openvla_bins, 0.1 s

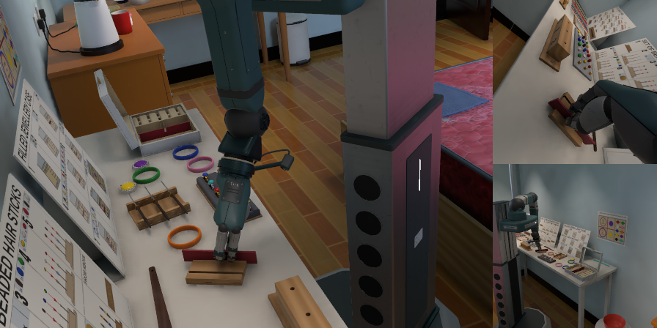R -31 157 956, -12 85 52, -19 49 -85, 0, tips 15 39 124, 21 54 126, 4 55 125. Base. Camera 615, -14 -87 -47

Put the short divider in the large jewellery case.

127 124 126 128 128 128 0 128 128 128 128 128 128 128 128 128 128 128 128
